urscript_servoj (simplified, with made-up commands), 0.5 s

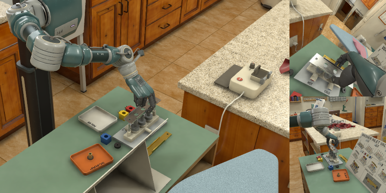R joints 100 30 -114 112 51 -67 96, 541 -13 978, 0 1 -100, 100 -1 0, 35, tips 15 22 124, 23 71 125, 6 71 125, -10 42 56, -22 42 51. Torso joints 748. Base. Camera 1312 -1154 2045, -45 67 -59, 81 59 5
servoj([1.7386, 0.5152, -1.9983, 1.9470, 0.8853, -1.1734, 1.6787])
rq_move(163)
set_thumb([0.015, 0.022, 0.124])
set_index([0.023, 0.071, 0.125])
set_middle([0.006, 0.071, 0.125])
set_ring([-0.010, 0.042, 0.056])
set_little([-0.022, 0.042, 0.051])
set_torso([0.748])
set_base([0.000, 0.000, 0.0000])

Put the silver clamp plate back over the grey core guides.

servoj([1.7107, 0.5085, -2.0078, 1.9470, 0.8386, -1.1770, 1.7050])
rq_move(202)
set_thumb([0.016, 0.041, 0.119])
set_index([0.023, 0.062, 0.123])
set_middle([0.006, 0.062, 0.122])
set_little([-0.021, 0.041, 0.052])
set_base([0.000, 0.000, -0.0002])
